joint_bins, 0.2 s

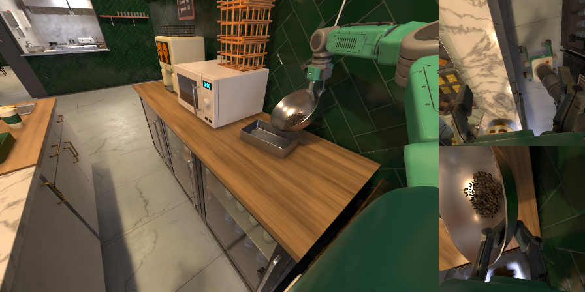R joints 143 62 21 52 -70 -91 4, 433 -801 1181, -9 -13 -99, -47 -87 16, 3. L joints 152 34 34 108 -45 -70 41, 456 276 1216, 0 0 -100, 0 -100 0, 116. Torso joints 410. Base. Head -36 36. Camera 114 -56 1429, 65 -47 -59, -59 -81 0

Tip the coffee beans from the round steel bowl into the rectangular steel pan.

131 117 118 143 115 129 144 0 128 128 128 128 128 128 128 255 128 128 128 128 128 128
